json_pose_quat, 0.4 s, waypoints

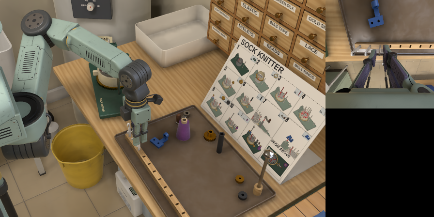R 545 -13 89, 0 0 -100, 3 -100 0, 17. Base. Camera 195 -811 1016, 35 64 -68, 88 -47 2
{"arm": {"position": [0.545, -0.013, 0.089], "rotation": [0.001, 1.000, 0.014, 0.002], "gripper": 0.017}, "base": [0.000, 0.000, 0.000]}

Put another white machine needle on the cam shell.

{"arm": {"gripper": 0.000}}
